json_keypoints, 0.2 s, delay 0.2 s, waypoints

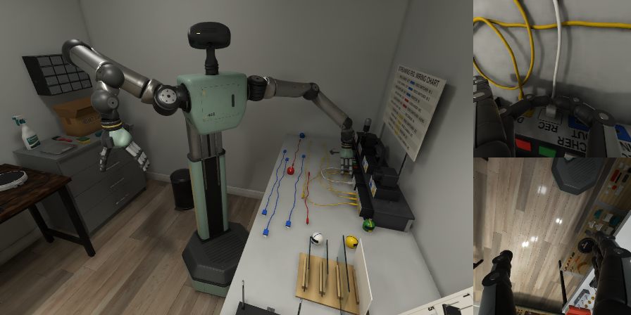R 268 -470 367, 0 0 -100, 42 91 0, 126, tips 0 -75 145, 23 74 147, 0 74 147, -23 74 147. L 361 733 12, 20 -9 -98, -64 74 -20, 4, tips 0 12 129, 23 -100 132, 0 -10 130, -23 -96 135. Base. Camera 1082 -474 764, -77 44 -46, 51 86 -2
{"right": {"points": [268.0, -470.1, 486.6, 236.8, -536.0, 366.6, 298.6, -403.6, 366.7], "thumb": [0.0, -75.3, 145.1], "index": [23.0, 73.7, 146.7], "middle": [0.0, 73.7, 146.7], "ring": [-23.0, 73.7, 146.7]}, "left": {"points": [337.5, 743.6, 128.8, 353.5, 741.7, 9.3, 368.8, 724.0, 14.0], "thumb": [0.0, 11.7, 128.7], "index": [23.0, -99.7, 131.8], "middle": [0.0, -9.9, 130.4], "ring": [-23.0, -96.0, 134.9]}, "base": [0.0, 0.0, 0.000]}

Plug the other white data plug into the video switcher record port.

{"right": {"points": [268.5, -469.3, 486.7, 237.8, -535.2, 366.5, 299.3, -402.7, 367.0], "middle": [0.0, 73.6, 146.8], "ring": [-23.0, 73.6, 146.8]}, "left": {"points": [344.5, 745.7, 129.4, 361.2, 744.5, 9.9, 377.2, 725.8, 14.9], "thumb": [0.0, 11.5, 129.0], "index": [23.0, -103.6, 127.8], "middle": [0.0, -10.7, 130.9], "ring": [-23.0, -99.8, 131.4]}, "base": [-0.1, 0.6, -0.001]}
